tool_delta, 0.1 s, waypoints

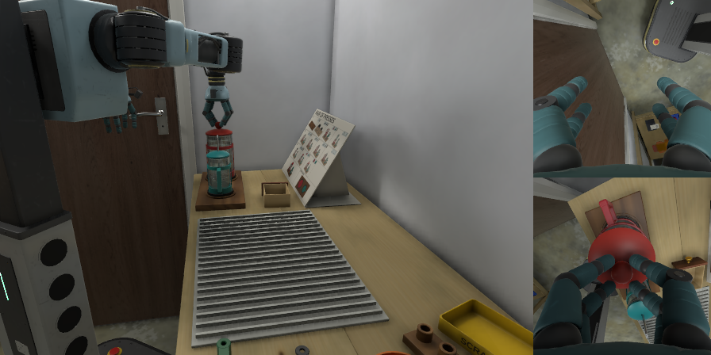R -180 200 1255, 0 100 0, 98 0 -19, 16, tips 19 -16 131, 19 16 131, -19 17 131, -19 -16 131. L -512 202 1186, 0 100 0, -17 0 -98, 80, tips 19 48 131, 19 -48 131, -19 -48 131, -19 48 131. Base. Camera 1201, 0 32 95, 100 1 0

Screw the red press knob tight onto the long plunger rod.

R500500500500500431499t500500500i500500500m500500500r500499500 L500500500500500498499t500500500i500500500m500500500r500500500 B500500500
